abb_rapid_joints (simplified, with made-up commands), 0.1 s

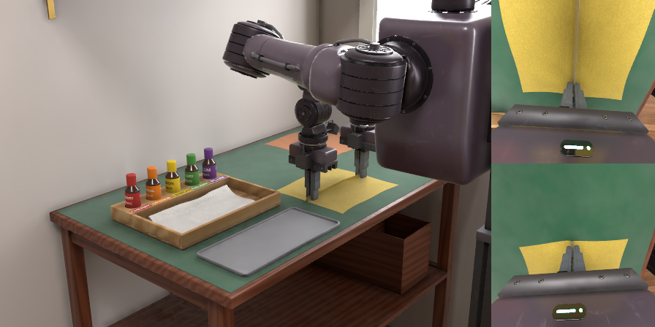R joints 100 65 -120 113 -69 -4 -131, 407 -300 13, 0 1 -100, -100 4 0, 2. L joints 95 -8 -113 81 -68 8 87, 417 -100 13, 0 0 -100, -100 4 0, 2. Torso joints 682. Base. Camera -445 1079 598, 64 -70 -33, -74 -67 -3
T_ROB_R: MoveAbsJ [100.3,64.6,-119.5,113.1,-69.3,-3.8,-130.8], v10, fine, tool0;
T_ROB_R: g_MoveTo 2.0;
T_ROB_L: MoveAbsJ [95.2,-7.9,-112.6,80.9,-67.6,8.3,87.2], v10, fine, tool0;
T_ROB_L: g_MoveTo 2.1;
Set_torso [682.1];
Set_base [0.0,0.0,0.0];

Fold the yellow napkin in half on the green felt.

T_ROB_R: MoveAbsJ [101.1,64.9,-118.9,113.4,-70.5,-3.0,-130.8], v40, fine, tool0;
T_ROB_R: g_MoveTo 0.0;
T_ROB_L: MoveAbsJ [95.9,-7.7,-112.1,81.0,-68.2,9.0,86.9], v30, fine, tool0;
T_ROB_L: g_MoveTo 1.7;
Set_base [0.0,-0.1,0.0];
